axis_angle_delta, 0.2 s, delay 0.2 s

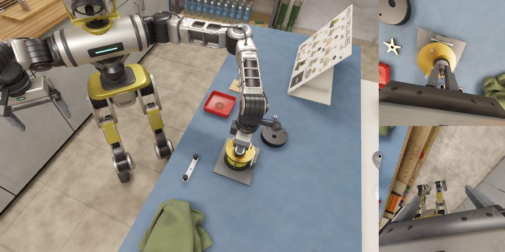R 344 -211 309, 0 0 -100, 0 -100 0, 110. L 529 329 118, 0 0 -100, 74 -67 0, 15. Base. Camera 862 25 793, -57 21 -79, 36 93 -2

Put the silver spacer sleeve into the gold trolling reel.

right position: 0.0 0.0 0.0
left gripper: 2.8
base: 0.0 0.0 0.0
